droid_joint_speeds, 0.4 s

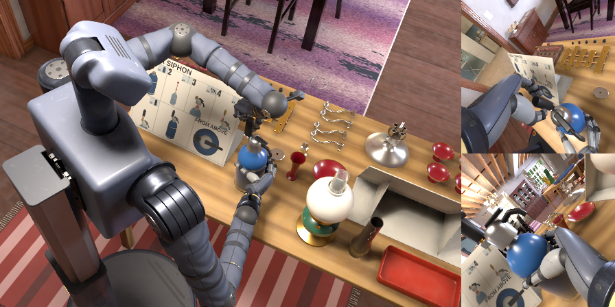R joints 3 25 -38 88 -144 -9 -108, 520 -56 143, 36 92 -13, 93 -37 0, 94, tips 15 -11 123, 21 98 126, 4 98 125, -12 97 122, -26 93 108. L joints 92 -4 -102 75 80 -113 155, 515 -14 312, 0 0 -100, -20 -98 0, 31, tips 15 -24 124, 24 -70 125, 7 -70 125, -10 -40 66, -21 -39 60. Torso joints 826. Base. Camera -195 -606 1392, 43 40 -81, 75 -65 8

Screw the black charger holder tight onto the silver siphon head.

[0.00, 0.00, 0.00, 0.00, 0.00, 0.00, 0.00, 0.17, 0.004, 0.000, 0.000, 0.000, 0.000, 0.000, 0.000, 0.000, 0.000, -0.001, -0.003, 0.002, 0.000, 0.000, 0.000, 0.00, 0.00, 0.00, 0.00, -0.01, 0.01, -0.02, 0.73, 0.000, -0.011, 0.000, 0.001, 0.013, 0.000, 0.000, 0.013, 0.000, 0.000, 0.000, 0.000, 0.000, 0.000, 0.000, 0.000, 0.000, 0.000, 0.000]
